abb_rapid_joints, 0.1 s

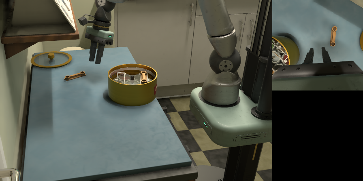R joints 22 15 -1 107 18 50 -67, 519 -138 926, 23 16 -96, 56 -83 0, 26. Torso joints 395. Base. Camera 638 1080 1452, -20 -86 -48, -98 22 2
MoveAbsJ [21.6,15.5,-0.7,106.9,18.4,50.0,-67.4], vmax, fine, tool0;
g_MoveTo 25.8;
Set_torso [394.6];
Set_base [0.0,0.0,0.0];

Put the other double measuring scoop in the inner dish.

MoveAbsJ [19.8,21.3,-3.2,100.9,14.9,50.3,-59.0], vmax, fine, tool0;
